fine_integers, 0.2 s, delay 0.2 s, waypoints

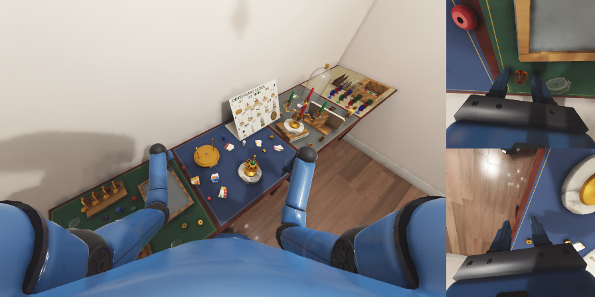R 445 -349 887, 5 -1 -100, 45 89 1, 41. L 591 347 797, 27 12 -96, -40 92 0, 47. Base. Head -1 54. Camera 103 -1 1622, 58 -1 -81, -1 -100 0
44452,-34945,88674,7219,30032,-31,4112,59110,34686,79665,-5800,27858,886,4684,0,0,0,-101,9498

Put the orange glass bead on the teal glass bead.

44441,-34953,88697,7076,30022,18,4112,59090,34683,79729,-5792,27872,917,2584,-43,-46,1,-91,9499
